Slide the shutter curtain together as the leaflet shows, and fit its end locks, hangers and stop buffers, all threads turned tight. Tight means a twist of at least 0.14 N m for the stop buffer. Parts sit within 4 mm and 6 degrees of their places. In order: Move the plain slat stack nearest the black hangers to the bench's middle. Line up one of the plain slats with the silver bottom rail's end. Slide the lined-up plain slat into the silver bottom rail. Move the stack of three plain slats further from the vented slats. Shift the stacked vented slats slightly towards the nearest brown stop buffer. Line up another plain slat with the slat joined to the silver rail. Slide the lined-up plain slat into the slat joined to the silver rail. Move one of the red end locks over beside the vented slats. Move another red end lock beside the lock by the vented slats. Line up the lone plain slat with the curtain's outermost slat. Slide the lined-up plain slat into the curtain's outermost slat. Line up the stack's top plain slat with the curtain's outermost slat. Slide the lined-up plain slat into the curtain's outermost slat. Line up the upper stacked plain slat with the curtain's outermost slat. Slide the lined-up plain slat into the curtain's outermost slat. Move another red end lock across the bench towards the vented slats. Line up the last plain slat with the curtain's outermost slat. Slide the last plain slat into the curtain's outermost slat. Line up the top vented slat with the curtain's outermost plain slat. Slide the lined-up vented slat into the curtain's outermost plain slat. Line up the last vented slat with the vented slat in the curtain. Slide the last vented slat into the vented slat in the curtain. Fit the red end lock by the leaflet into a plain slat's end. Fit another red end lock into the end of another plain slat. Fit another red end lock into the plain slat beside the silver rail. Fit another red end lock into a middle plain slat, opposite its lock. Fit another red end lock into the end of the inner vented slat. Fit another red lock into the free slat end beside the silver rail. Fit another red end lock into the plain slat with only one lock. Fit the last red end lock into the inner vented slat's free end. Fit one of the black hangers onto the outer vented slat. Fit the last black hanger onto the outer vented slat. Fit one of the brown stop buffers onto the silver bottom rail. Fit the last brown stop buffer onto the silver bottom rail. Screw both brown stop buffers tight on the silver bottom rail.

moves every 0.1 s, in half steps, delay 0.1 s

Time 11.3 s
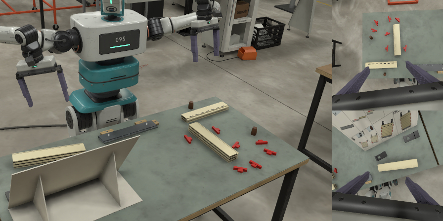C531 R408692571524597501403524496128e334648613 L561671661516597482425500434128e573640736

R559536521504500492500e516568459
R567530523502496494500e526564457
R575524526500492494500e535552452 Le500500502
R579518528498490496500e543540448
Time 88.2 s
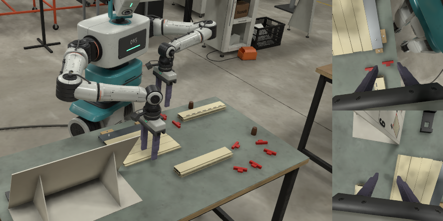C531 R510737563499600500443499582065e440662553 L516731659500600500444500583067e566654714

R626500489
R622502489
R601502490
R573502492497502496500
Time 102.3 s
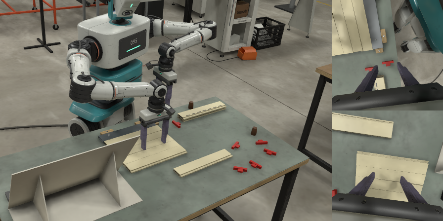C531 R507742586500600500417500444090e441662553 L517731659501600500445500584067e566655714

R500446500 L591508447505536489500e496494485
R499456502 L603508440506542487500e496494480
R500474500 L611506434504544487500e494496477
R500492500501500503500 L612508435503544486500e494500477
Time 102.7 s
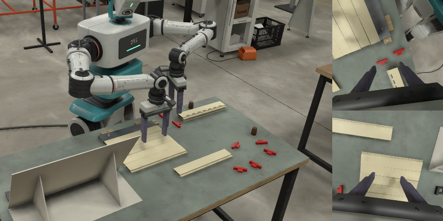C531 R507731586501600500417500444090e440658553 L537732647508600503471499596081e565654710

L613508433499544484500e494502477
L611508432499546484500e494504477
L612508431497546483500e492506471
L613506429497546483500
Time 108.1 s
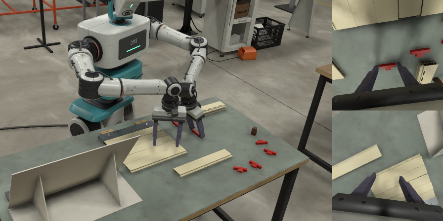C531 R523734572499600501401499517082e451660556 L559751629532593521444500583067e554667685

R574514436499600497500 L500490500
R570516439499594497500 L500474500
R555524451498574499500 L500444500
R538528468496550498500 L502420501
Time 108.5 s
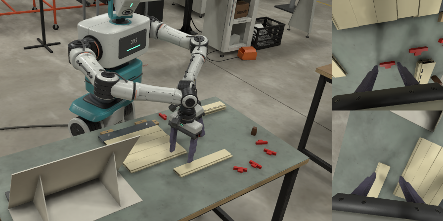C531 R537737561499600502430498571082e461661560 L559747629532593521444500583067e554665685

R520518483496524498500 L500418500
L500432500
R501502498499500497500 L499460502
L500486500e498486499
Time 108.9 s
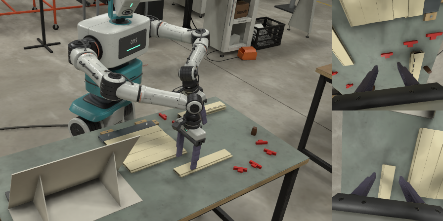C531 R540740558500600501443499582082e466664563 L559731629532593520444501583067e556657687

hold
hold
R498524499
R496548498499502502500
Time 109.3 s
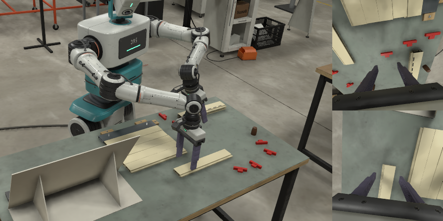C531 R540742558500600500443500582082e466665563 L559730629532593521444500583067e555655687

R498554499
R500544500
R500526500
hold
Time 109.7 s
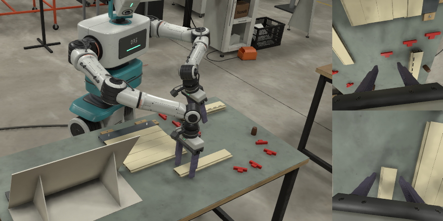C531 R540752557499600500443499582082e467669564 L559730629532593521444500583067e555655687

hold
hold
R500500500500500500462 L504494533496482507500
L507488568492464512500
L512484593487450513500
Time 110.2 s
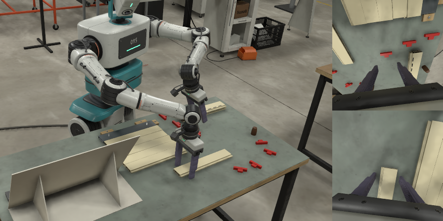C531 R540752557500600500443500582081e467669564 L559729634527594522437500577067e560655694

L511482604484444514500
L511480608482440514500e538494639
L512480602482442513500e524496637
L508484582484454510500e510500614
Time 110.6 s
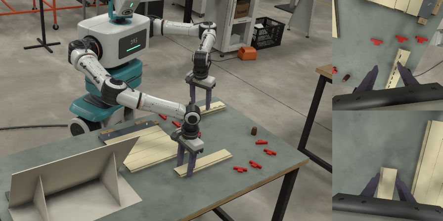C531 R540752557500600500443499582055e467669564 L562725656509598516411501545067e568654723

R500494500 L507490559490466506500
R502462501 L505494531496482503500
R506430510 L502498510499494502500
R523428543501500498500
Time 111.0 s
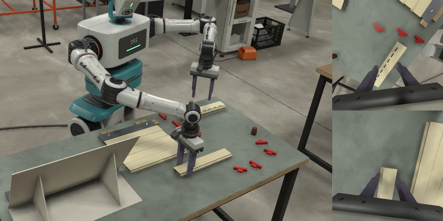C531 R540748558499600500443500582055e467668564 L563724666503599510403500526067e568655734

R541448580 L499500502
R555474605
R558494613
R552514602
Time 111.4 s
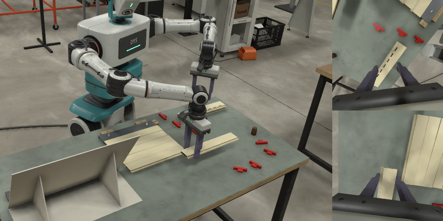C531 R549737576499600500443500582055e477663572 L563724666503599510403500525067e568655734

R542530581
R525540548
R511542519
R503526504
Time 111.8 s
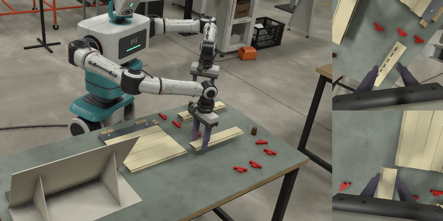C531 R557743590499600500443500582055e483666579 L563724666503599510403500525067e568655734

R500510500
hold
hold
R500512500
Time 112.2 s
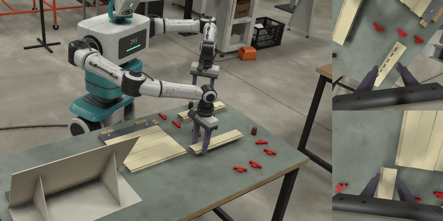C531 R557746591500600500443500582055e484668579 L563723666503599510403500525067e568655734

R500524500501502498500
R500526500
R496522498
R491512496
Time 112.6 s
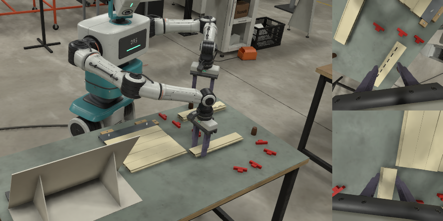C531 R557751591500600500444500583055e483670579 L563724666503599510403500525067e568655734

R486502488
R478500482
R474500480
R481502488500500500500
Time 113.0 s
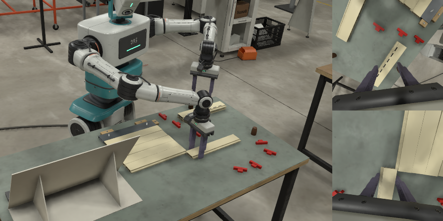C531 R552752587500600500444500583055e479670575 L563724666503599510403500525067e568655734

R493502496
hold
hold
R500502500500500500510
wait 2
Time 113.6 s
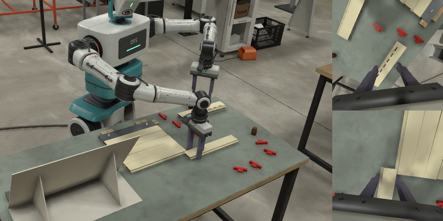C531 R551752587500600500444500583055e479670574 L563723666503599510403500525067e568655734

hold
hold
hold
R501496498
R501484498
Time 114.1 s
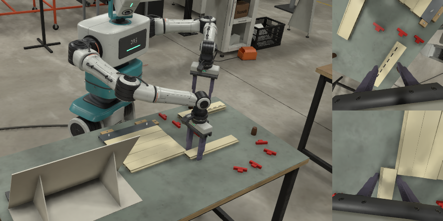C531 R551752587500600500444500583065e479670574 L563723666503599510403500525067e568655734

R502476496
R511484483
R521498470
R521504470
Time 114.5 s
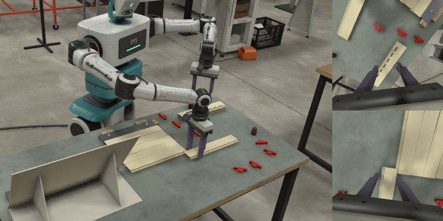C531 R553748584500600500444500583065e480669575 L563723666503599510403500525067e568655734

R518504478
R509504487
R498506495
R472506480
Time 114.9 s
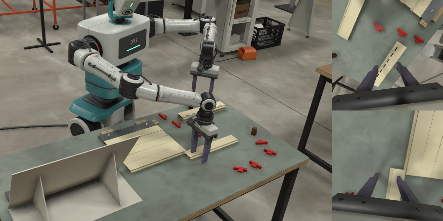C531 R556749580500600501444499583065e482670577 L563723666503599510403500525067e568655734

R445506462
R427506448
R422506446e425488440
R420506445
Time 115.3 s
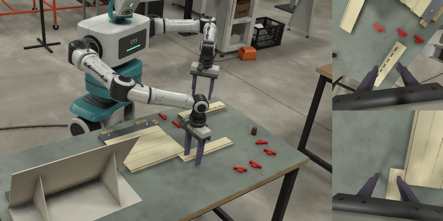C531 R544749572501600500444500583065e468668565 L563723666503599510403500525067e568655734

R419506447499500502500
R420506445
R418506444
R417506446
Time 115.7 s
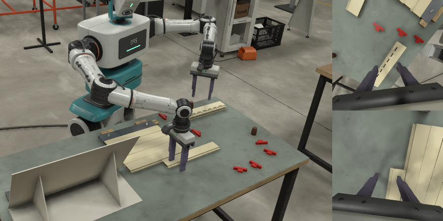C531 R528749561501600500444500583065e452666556 L563723666503599510403500525067e568655734

R419506447
R419506447
R418506449
R426506455
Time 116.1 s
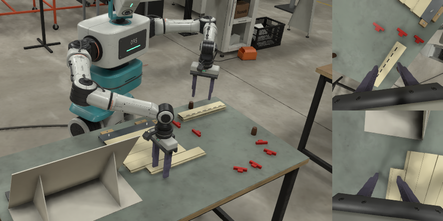C531 R511749549501600500444500583065e435666552 L563723666503599510403500525067e568655734

R439506465
R465506480499498502500
R486506493
hold
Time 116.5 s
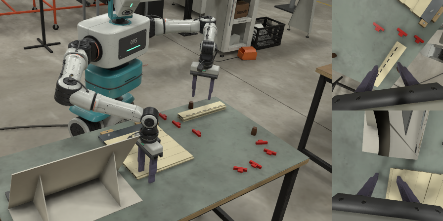C531 R501749544500600500443500582065e428665551 L563723666503599510403500525067e568655734

hold
R496494498
R496478498
R500448500
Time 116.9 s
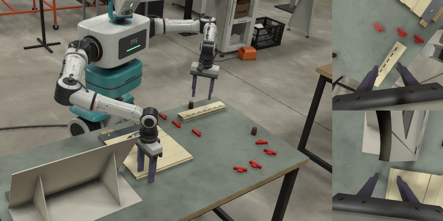C531 R501748543500600500443500582065e428665551 L563724666503599510403500525067e568655734

R499428502e492470498
R500424500e493468501
R500436500
R500464500
